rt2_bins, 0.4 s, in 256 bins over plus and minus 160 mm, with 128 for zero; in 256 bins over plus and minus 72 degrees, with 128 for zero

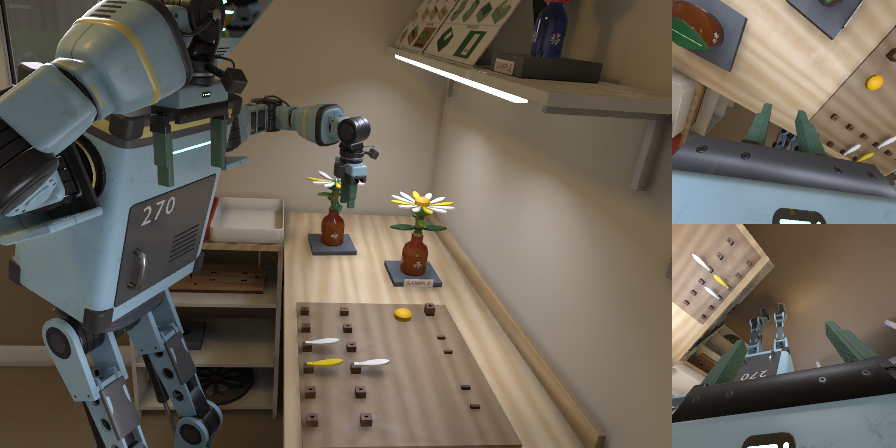R 302 -206 520, 0 0 -100, 0 -100 0, 110. L 276 534 249, -2 2 -100, 74 -67 -3, 34. Base. Camera 760 -807 733, -33 87 -36, 92 38 7

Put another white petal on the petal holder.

0 128 128 128 128 128 128 0 153 47 101 127 127 119 175 128 128 128
